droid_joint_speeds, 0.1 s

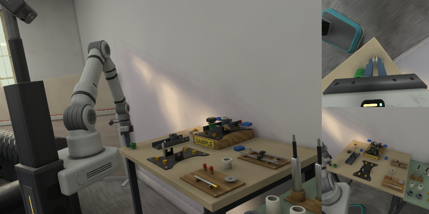R joints -22 36 124 0 20 78, 456 159 18, 0 0 -100, 83 56 0, 12. Torso joints 544. Base. Camera -552 -961 417, 77 63 -13, 61 -78 -14

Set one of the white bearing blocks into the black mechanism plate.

[0.01, -0.14, 0.02, 0.00, 0.11, -0.01, 1.00, 0.000, 0.000, 0.000, 0.00]
